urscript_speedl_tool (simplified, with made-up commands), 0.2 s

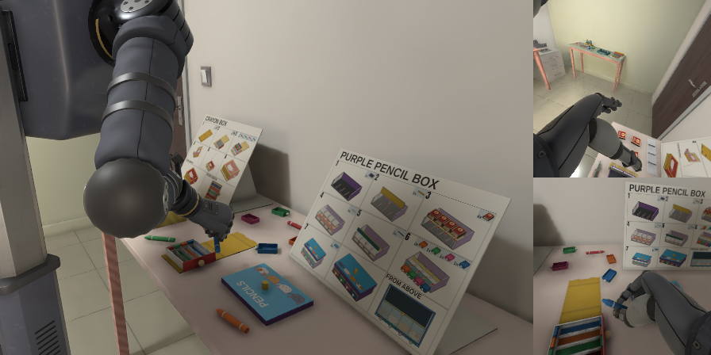R -121 402 851, -9 86 51, 99 2 14, 1, tips 15 35 125, 16 56 126, 7 45 63, -10 43 56, -22 42 51. L -476 108 1221, 24 67 70, 94 0 -33, 96, tips 15 12 123, 21 -106 124, 4 -106 125, -13 -107 122, -28 -104 102. Base. Camera 506, 0 29 96, 100 0 0

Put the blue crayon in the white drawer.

right: speedl(in_tool([0.173, -0.101, 0.136, 0.49, 0.02, -0.94]), a=5)
right: rq_move(255)
right: set_thumb([0.000, 0.000, 0.000])
right: set_index([0.000, 0.000, 0.000])
right: set_middle([0.000, 0.000, 0.000])
right: set_ring([0.000, 0.000, 0.000])
right: set_little([0.000, 0.000, 0.000])
left: speedl(in_tool([0.000, 0.000, 0.000, 0.00, 0.00, 0.00]), a=5)
left: rq_move(0)
left: set_thumb([0.000, 0.000, 0.000])
left: set_index([0.000, 0.000, 0.000])
left: set_middle([0.000, 0.000, 0.000])
left: set_ring([0.000, 0.000, 0.000])
left: set_little([0.000, 0.000, 0.000])
set_base([0.000, 0.000, 0.00])
